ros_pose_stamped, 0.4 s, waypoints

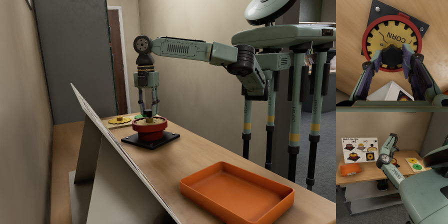R 811 -81 124, 0 0 -100, -60 80 0, 39. Camera 1253 690 317, -55 -80 -22, -81 58 -5
pose: {position: {x: 0.8109, y: -0.0806, z: 0.1241}, orientation: {x: -0.315, y: 0.949, z: 0.000, w: 0.001}}
gripper: {position: 0.0390}

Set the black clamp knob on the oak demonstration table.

pose: {position: {x: 0.8106, y: -0.0807, z: 0.1281}, orientation: {x: -0.546, y: 0.838, z: 0.001, w: 0.001}}
gripper: {position: 0.0007}
